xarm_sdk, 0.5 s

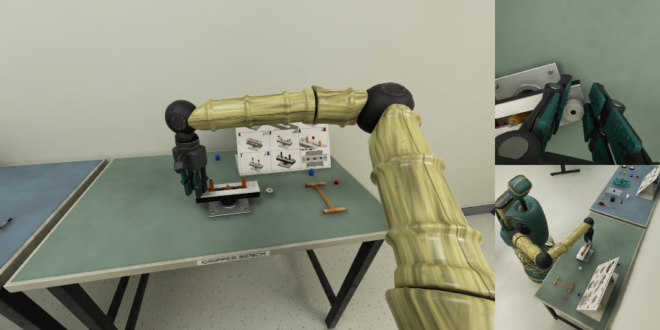R 654 15 94, 0 -1 -100, 60 80 -1, 26. Head -14 32. Camera 137 -23 487, 82 -21 -53, -24 -97 0
arm.set_servo_cartesian([654.1, 15.3, 93.5, -179.5, 0.2, 142.8])
arm.set_gripper_position(197)
head.move(-14.2, 31.8)

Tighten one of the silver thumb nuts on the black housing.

arm.set_servo_cartesian([670.5, 22.6, 93.3, -179.8, 0.3, 87.0])
arm.set_gripper_position(121)
